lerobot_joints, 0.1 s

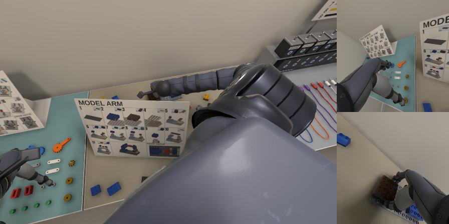R joints 14 56 -49 108 9 -66 84, 459 -331 25, 2 0 -100, 89 -46 2, 57, tips 15 12 124, 23 84 125, 6 84 125, -10 43 56, -22 42 51. L joints 17 25 -21 144 16 -115 36, 401 179 250, 0 0 -100, -100 0 0, 96, tips 15 12 123, 21 -106 124, 4 -106 125, -13 -107 122, -28 -104 102. Torso joints 835. Base. Head -46 62. Camera 91 -44 687, 33 -34 -88, -72 -69 0
{"right_j1.pos": 14.3, "right_j2.pos": 56.1, "right_j3.pos": -49.1, "right_j4.pos": 108.4, "right_j5.pos": 8.6, "right_j6.pos": -66.0, "right_j7.pos": 83.9, "right_grip.pos": 59, "right_thumb_x.pos": 14.6, "right_thumb_y.pos": 12.4, "right_thumb_z.pos": 124.3, "right_index_x.pos": 23.1, "right_index_y.pos": 84.4, "right_index_z.pos": 125.3, "right_middle_x.pos": 6.3, "right_middle_y.pos": 84.5, "right_middle_z.pos": 124.9, "right_ring_x.pos": -10.4, "right_ring_y.pos": 42.9, "right_ring_z.pos": 56.0, "right_little_x.pos": -21.9, "right_little_y.pos": 41.7, "right_little_z.pos": 50.8, "left_j1.pos": 17.3, "left_j2.pos": 25.4, "left_j3.pos": -21.3, "left_j4.pos": 143.9, "left_j5.pos": 16.2, "left_j6.pos": -114.5, "left_j7.pos": 36.4, "left_grip.pos": 100, "left_thumb_x.pos": 15.1, "left_thumb_y.pos": 12.0, "left_thumb_z.pos": 123.1, "left_index_x.pos": 21.1, "left_index_y.pos": -105.7, "left_index_z.pos": 124.2, "left_middle_x.pos": 4.0, "left_middle_y.pos": -106.2, "left_middle_z.pos": 125.3, "left_ring_x.pos": -12.5, "left_ring_y.pos": -106.9, "left_ring_z.pos": 121.5, "left_little_x.pos": -28.1, "left_little_y.pos": -104.4, "left_little_z.pos": 102.2, "t1.pos": 834.7, "forward.pos": 0.0, "left.pos": 0.0, "turn_left.pos": 0.0, "pan.pos": -46.4, "tilt.pos": 61.8}

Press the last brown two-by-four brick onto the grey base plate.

{"right_j1.pos": 13.9, "right_j2.pos": 55.1, "right_j3.pos": -49.7, "right_j4.pos": 105.9, "right_j5.pos": 8.0, "right_j6.pos": -64.4, "right_j7.pos": 83.9, "right_grip.pos": 44, "right_thumb_x.pos": 18.2, "right_thumb_y.pos": 55.9, "right_thumb_z.pos": 111.5, "right_index_x.pos": 22.0, "right_index_y.pos": 62.2, "right_index_z.pos": 122.4, "right_middle_x.pos": 5.8, "right_middle_y.pos": 62.2, "right_middle_z.pos": 120.0, "right_ring_x.pos": -10.6, "right_ring_y.pos": 43.2, "right_ring_z.pos": 56.0, "right_little_x.pos": -21.5, "right_little_y.pos": 41.7, "right_little_z.pos": 50.7, "left_j1.pos": 18.1, "left_j2.pos": 25.0, "left_j3.pos": -21.8, "left_j4.pos": 143.1, "left_j5.pos": 16.1, "left_j6.pos": -114.8, "left_j7.pos": 36.4, "left_grip.pos": 100, "left_thumb_x.pos": 15.1, "left_thumb_y.pos": 12.0, "left_thumb_z.pos": 123.1, "left_index_x.pos": 21.1, "left_index_y.pos": -105.7, "left_index_z.pos": 124.2, "left_middle_x.pos": 4.0, "left_middle_y.pos": -106.2, "left_middle_z.pos": 125.3, "left_ring_x.pos": -12.5, "left_ring_y.pos": -106.9, "left_ring_z.pos": 121.5, "left_little_x.pos": -28.1, "left_little_y.pos": -104.4, "left_little_z.pos": 102.2, "t1.pos": 833.6, "forward.pos": 0.0, "left.pos": 0.0, "turn_left.pos": 0.0, "pan.pos": -46.4, "tilt.pos": 61.8}
